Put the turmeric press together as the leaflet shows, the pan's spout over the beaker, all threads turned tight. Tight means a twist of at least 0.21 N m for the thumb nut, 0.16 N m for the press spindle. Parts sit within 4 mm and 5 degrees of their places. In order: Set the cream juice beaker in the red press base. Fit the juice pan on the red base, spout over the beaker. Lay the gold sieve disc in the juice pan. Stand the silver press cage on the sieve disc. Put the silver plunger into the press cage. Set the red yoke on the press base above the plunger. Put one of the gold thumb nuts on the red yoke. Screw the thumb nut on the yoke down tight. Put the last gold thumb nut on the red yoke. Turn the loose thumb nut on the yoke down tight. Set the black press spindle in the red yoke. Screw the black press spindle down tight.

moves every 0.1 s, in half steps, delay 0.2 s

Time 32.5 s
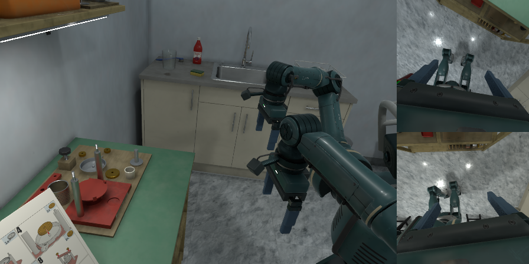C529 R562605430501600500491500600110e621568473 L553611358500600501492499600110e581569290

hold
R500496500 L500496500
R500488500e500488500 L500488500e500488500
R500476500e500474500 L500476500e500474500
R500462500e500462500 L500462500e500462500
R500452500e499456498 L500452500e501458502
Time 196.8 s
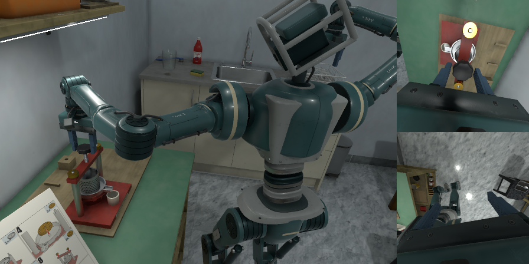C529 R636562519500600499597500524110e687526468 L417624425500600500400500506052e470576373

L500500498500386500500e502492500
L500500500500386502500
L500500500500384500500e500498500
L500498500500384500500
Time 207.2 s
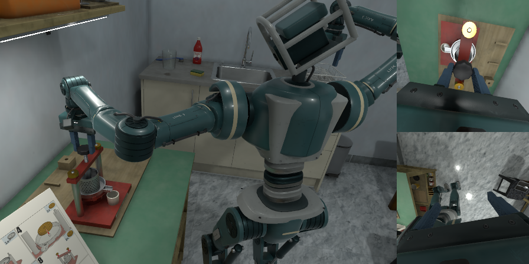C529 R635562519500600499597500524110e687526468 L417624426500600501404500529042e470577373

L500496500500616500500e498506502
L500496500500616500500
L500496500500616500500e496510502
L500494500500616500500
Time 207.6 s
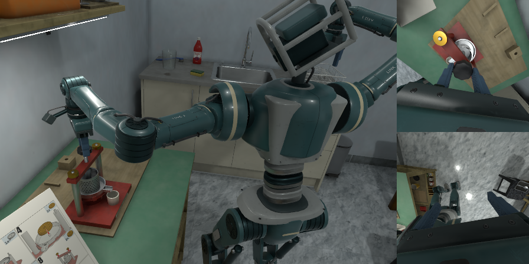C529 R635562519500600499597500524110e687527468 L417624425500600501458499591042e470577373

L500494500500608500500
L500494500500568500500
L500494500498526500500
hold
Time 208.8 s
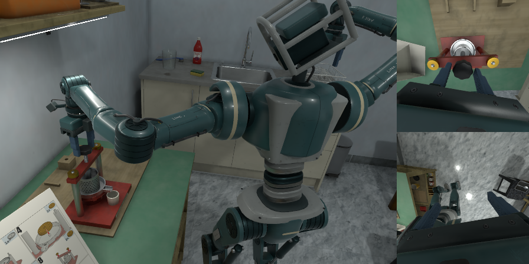C529 R636563519500600499597500524110e687526468 L417624426500600500538500592052e469578373

L500500500500392500500
L500500500500390500500e500498500
L500500500500390500500
L500500500500392500500
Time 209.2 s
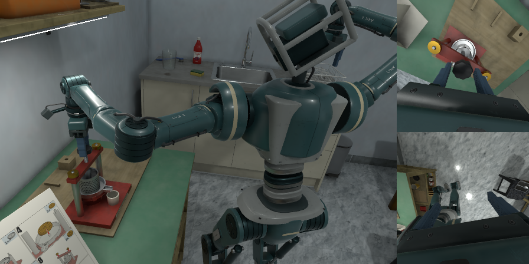C529 R636562519500600499597500524110e687526468 L417624426500600500470500595052e469577373

L500500500500392500500e502500498
L500500500500390502500
L500500500500390502500
L500500498500390500500e502496498
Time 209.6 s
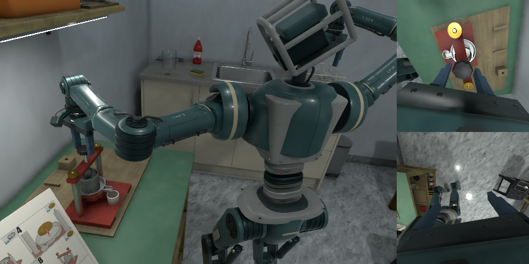C529 R636562519500600499597500524110e687526468 L417624426501600500411500545052e469577373

L500500498500390500500
L500500500500390500500
L500500500500392500500e502494500
L500500500500392502500
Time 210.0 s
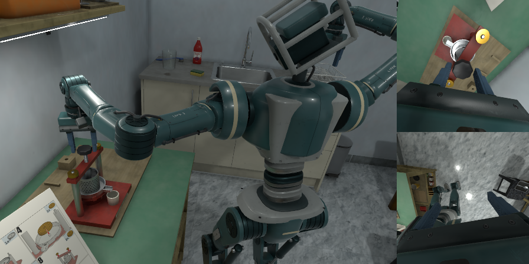C529 R636562519500600499597500524110e687526468 L417624425500600500405500468052e470576373

L500500500500390500500e500500500
L500500500500390500500
L500502500500390500500
L500500500500392500500e502492500
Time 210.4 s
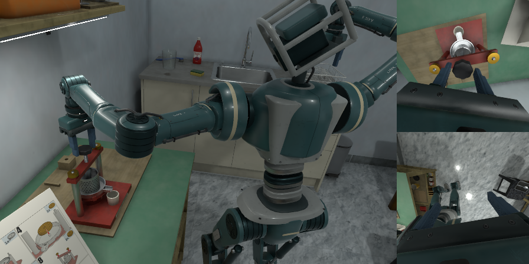C529 R636562519500600499597500524110e687526468 L417624425500600500447500415052e470575373

L500498500500392500500
L500500500500390500500e500498500
L500500500500390500500
L500500500500390500500
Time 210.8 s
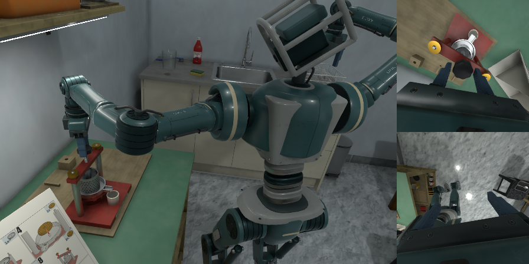C529 R636562519500600499597500524110e687527468 L417624425500600501533500406052e470573373

L502500500498390500500e500492502
L500500500498414500500
L500500502500458500500
L500500500
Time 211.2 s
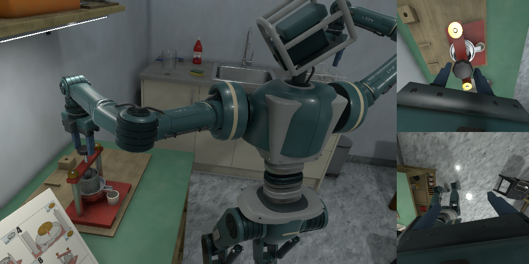C529 R636563519500600499597500524110e687526468 L417624425500600500590500456052e470571373

hold
L500500500500500500480
hold
hold
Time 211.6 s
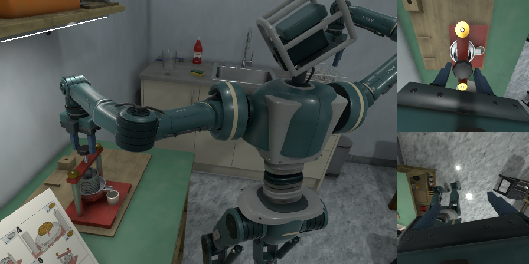C529 R636562519500600499597500524110e687526468 L417624425500600500594500466052e470571373

hold
hold
hold
L500500500500526500500
L500500500500570500500e498508500
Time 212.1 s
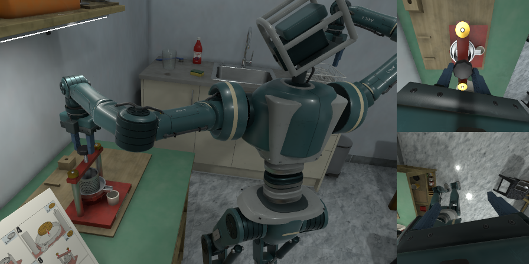C529 R636562519500600499597500524110e687526468 L417624425500600500594500466042e470571373

L500500500500602500500
L500500500500614500500e500510498
L500500500500616500500
L500500500500616500500e498510500
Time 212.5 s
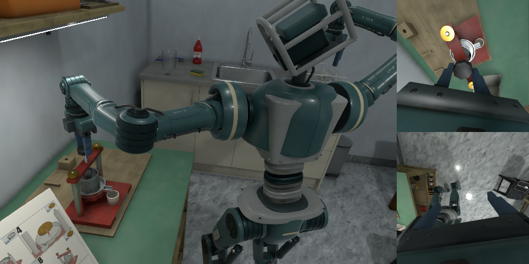C529 R636562519500600499597500524110e687526468 L417624425500600500564500423042e470572373

L500500500500616500500
L500498500500616500500e498512500
L500498500500616500500
L500498500500616498500
